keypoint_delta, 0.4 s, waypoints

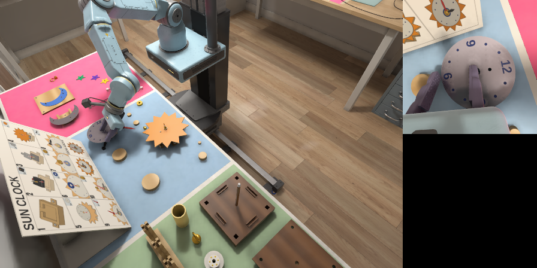R -415 675 573, -59 71 -39, -55 1 84, 52. Base. Camera 1525, -5 79 62, 100 6 0

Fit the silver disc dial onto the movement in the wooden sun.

R534433524537509491519508465
